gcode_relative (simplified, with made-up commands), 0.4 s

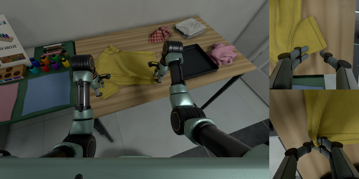R 586 -133 832, 0 16 -99, 100 -2 0, 0, tips 0 -3 142, 12 6 145, -12 3 144. L 506 189 847, 11 -6 -99, -99 -11 -10, 30, tips 0 24 146, 12 -23 147, -12 -23 147. Base. Head 0 57. Camera 124 0 1449, 54 0 -84, 0 -100 0

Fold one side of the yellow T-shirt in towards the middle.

T2 G91 G1 X-3.0 Y-7.1 Z-7.1 A-0.6 B3.0 C-2.0 S31.5
